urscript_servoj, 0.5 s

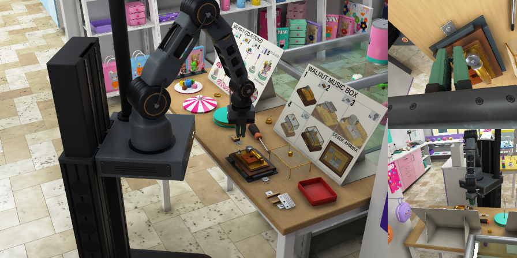R joints -35 31 127 0 22 -64, 346 201 94, -1 -1 -100, 99 17 -1, 8. Torso joints 586. Base. Camera 400 -1330 1027, -13 85 -51, 99 13 -3
servoj([-0.6130, 0.5388, 2.2196, -0.0012, 0.3918, -1.1227])
rq_move(234)
set_torso([0.586])
set_base([0.000, 0.000, 0.0000])

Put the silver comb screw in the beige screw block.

servoj([-0.7758, 0.6047, 2.1221, 0.0066, 0.4232, -0.1154])
rq_move(255)
set_base([0.000, 0.000, 0.0003])
